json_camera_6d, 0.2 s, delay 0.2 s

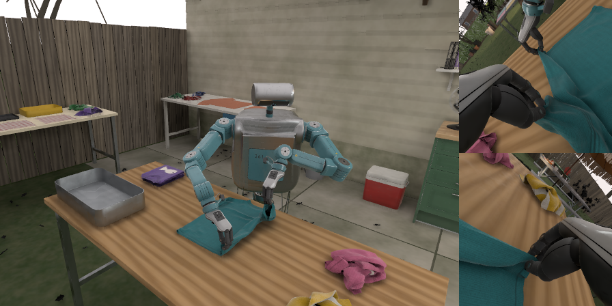R -18 356 1150, 6 97 24, 58 16 -80, 1, tips 15 41 123, 21 56 125, 4 56 124. L 174 211 1310, 1 95 32, 51 -28 81, 0, tips 15 -43 122, 21 -57 125, 4 -55 124. Base. Camera 1576, 2 -94 -34
{"right": {"position": [-0.018, 0.356, 1.150], "rotation": [0.813, -0.184, 0.552, 0.580, 0.163, -0.799], "gripper": 0.001, "thumb": [0.015, 0.041, 0.123], "index": [0.021, 0.056, 0.125], "middle": [0.004, 0.056, 0.124]}, "left": {"position": [0.174, 0.211, 1.310], "rotation": [-0.862, -0.155, 0.482, 0.507, -0.284, 0.814], "gripper": 0.000, "thumb": [0.015, -0.043, 0.122], "index": [0.021, -0.057, 0.125], "middle": [0.004, -0.055, 0.124]}, "base": [0.000, 0.000, 0.000]}

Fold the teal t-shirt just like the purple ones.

{"right": {"position": [-0.011, 0.367, 1.146], "rotation": [0.849, -0.160, 0.504, 0.529, 0.256, -0.809], "gripper": 0.000, "thumb": [0.016, 0.049, 0.120], "index": [0.021, 0.051, 0.123], "middle": [0.004, 0.054, 0.123]}, "left": {"position": [0.217, 0.256, 1.287], "rotation": [-0.956, -0.115, 0.269, 0.292, -0.324, 0.900], "gripper": 0.000, "thumb": [0.016, -0.048, 0.121], "index": [0.021, -0.052, 0.123], "middle": [0.004, -0.055, 0.124]}, "base": [0.000, 0.000, 0.000]}
